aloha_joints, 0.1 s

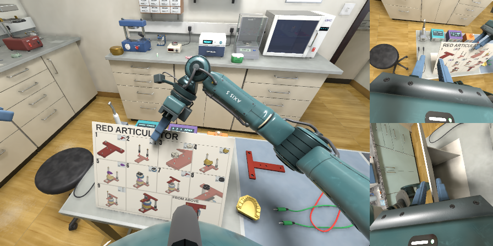R joints 65 9 -54 82 -86 94 -6, 425 79 251, -35 55 -76, 86 -14 -49, 26. L joints -31 71 68 128 -81 84 3, 362 379 379, 62 -31 -72, -40 -91 4, 32. Torso joints 502. Base. Head 0 42. Camera 113 0 577, 74 0 -67, 0 -100 0
[-0.543, 1.237, 1.194, 2.238, -1.405, 1.467, 0.057, 0.29, 1.128, 0.151, -0.941, 1.424, -1.509, 1.634, -0.113, 0.23, 0.502, 0.000, 0.000, 0.000, 0.000, 0.734]

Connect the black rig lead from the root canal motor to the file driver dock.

[-0.543, 1.237, 1.194, 2.239, -1.405, 1.467, 0.057, 0.29, 1.128, 0.152, -0.941, 1.424, -1.508, 1.635, -0.113, 0.00, 0.502, 0.000, 0.000, 0.000, 0.000, 0.734]
